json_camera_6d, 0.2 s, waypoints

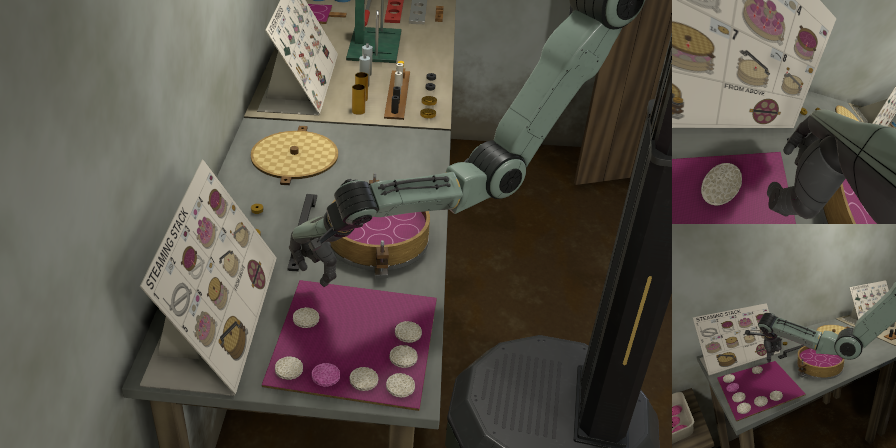R -47 106 1768, 4 83 56, -65 -40 64, 32, tips 20 21 144, 21 92 144, 8 52 88, -13 48 79. Base. Camera 1214, 0 -80 -60
{"arm": {"position": [-0.047, 0.106, 1.768], "rotation": [-0.757, 0.394, -0.521, -0.652, -0.404, 0.641], "gripper": 0.032, "thumb": [0.020, 0.021, 0.144], "index": [0.021, 0.092, 0.144], "middle": [0.008, 0.052, 0.088], "ring": [-0.013, 0.048, 0.079]}, "base": [0.000, 0.000, 0.000]}

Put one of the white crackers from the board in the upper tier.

{"arm": {"position": [-0.057, 0.138, 1.742], "rotation": [-0.741, 0.401, -0.538, -0.668, -0.366, 0.648], "gripper": 0.028, "thumb": [0.020, 0.021, 0.142], "index": [0.020, 0.091, 0.143], "middle": [0.008, 0.052, 0.088], "ring": [-0.013, 0.048, 0.078]}, "base": [0.000, 0.000, -0.001]}
